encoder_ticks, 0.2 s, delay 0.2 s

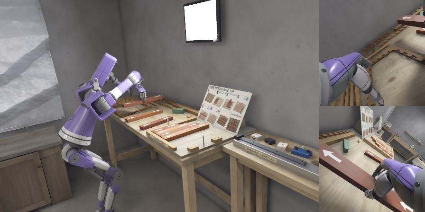R joints 147 -8 -109 66 108 -115 155, 506 34 135, 0 0 -100, 1 -100 0, 26, tips 16 19 124, 14 75 125, 6 45 63, -10 43 56. L joints 136 90 -81 126 82 -79 37, 438 343 152, 0 0 -100, -100 0 0, 96, tips 15 12 123, 21 -106 124, 4 -106 125, -13 -107 122. Torso joints 352. Base. Camera -374 -1965 703, 44 85 -28, 87 -48 -10
3725,1951,810,2803,3272,739,3812,26,16,19,124,14,75,125,6,45,63,-10,43,56,3598,3073,1130,3486,2983,1145,2469,96,15,12,123,21,-106,124,4,-106,125,-13,-107,122,352,0,0,2048

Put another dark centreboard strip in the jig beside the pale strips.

3737,1950,806,2801,3281,738,3807,11,17,44,118,18,50,118,6,45,62,-10,42,56,3600,3073,1131,3486,2984,1143,2469,96,15,12,123,21,-106,124,4,-106,125,-13,-107,122,350,0,0,2048
